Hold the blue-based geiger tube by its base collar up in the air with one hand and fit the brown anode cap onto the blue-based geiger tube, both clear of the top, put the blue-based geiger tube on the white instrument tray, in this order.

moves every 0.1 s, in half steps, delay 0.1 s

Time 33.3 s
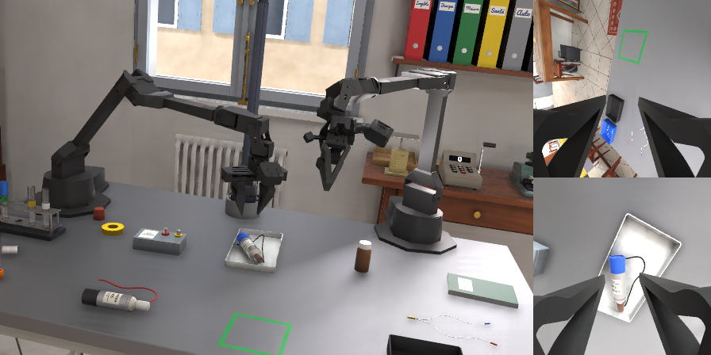C516 R501609547500600503595499531039 L538572494494578438495562578037

hold
hold
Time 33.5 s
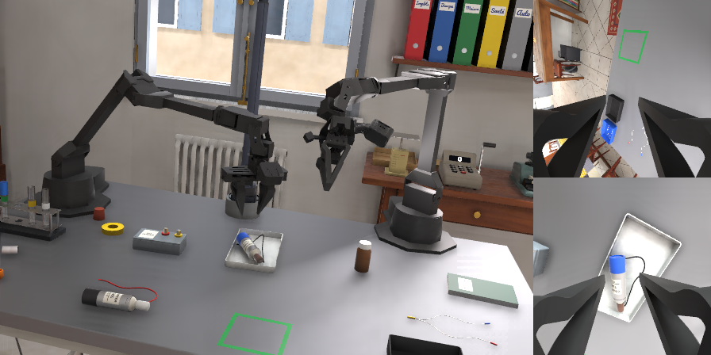C516 R501609547500600503595499531039 L538572494494578438495562578037

hold
hold
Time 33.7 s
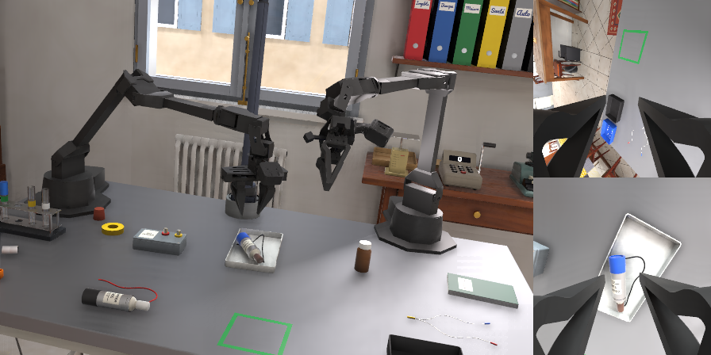C516 R501609547500600503595499531039 L538572494494578438495562578037

done
